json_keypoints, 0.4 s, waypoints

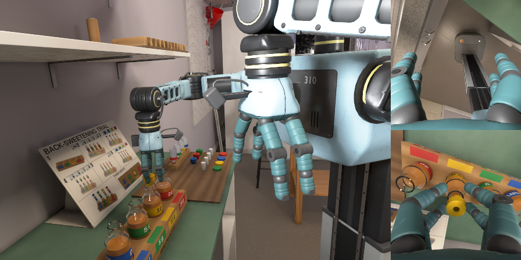R 470 -180 185, 0 0 -100, 20 98 0, 23, tips 19 -19 131, 19 20 131, -19 22 132, -19 -21 132. L 331 201 330, 0 0 -100, 0 -100 0, 112, tips 19 66 131, 19 -66 131, -19 -66 131, -19 66 131. Base. Camera 517 514 485, -24 -94 -25, -96 26 -6
{"right": {"points": [469.9, -180.6, 304.6, 465.4, -201.2, 184.5, 474.1, -158.9, 184.7], "thumb": [18.8, -19.4, 130.7], "index": [18.6, 19.9, 131.0], "middle": [-18.6, 22.0, 131.6], "ring": [-18.6, -21.4, 131.8]}, "left": {"points": [331.1, 201.0, 450.4, 330.9, 135.2, 330.4, 330.8, 266.9, 330.4], "thumb": [18.6, 66.1, 131.0], "index": [18.6, -66.1, 131.0], "middle": [-18.6, -66.1, 131.0], "ring": [-18.6, 66.1, 131.0]}, "base": [0.0, 0.0, 0.000]}

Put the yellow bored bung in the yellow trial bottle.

{"right": {"points": [468.8, -181.6, 301.9, 464.9, -202.8, 181.9, 473.7, -160.2, 182.0], "thumb": [18.8, -19.4, 130.8], "index": [18.6, 20.8, 130.8], "middle": [-18.6, 4.0, 125.6], "ring": [-18.6, -4.3, 125.6]}, "left": {"points": [330.8, 201.1, 450.4, 330.7, 135.2, 330.4, 330.7, 266.9, 330.4]}}
